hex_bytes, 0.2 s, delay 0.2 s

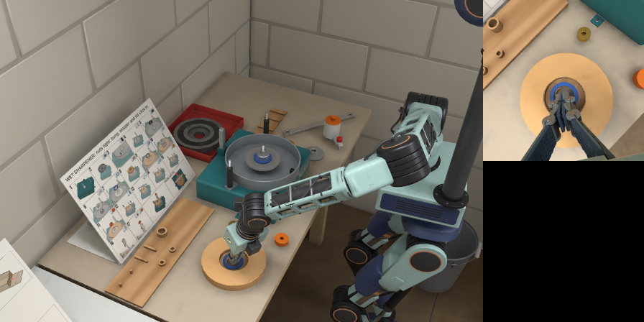R -12 1210 1026, -19 94 29, 84 1 54, 0. Base. Camera 2032, 0 64 76, 100 -1 0

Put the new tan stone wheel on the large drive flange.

85C8A272D87E6DF80EFFF800800800
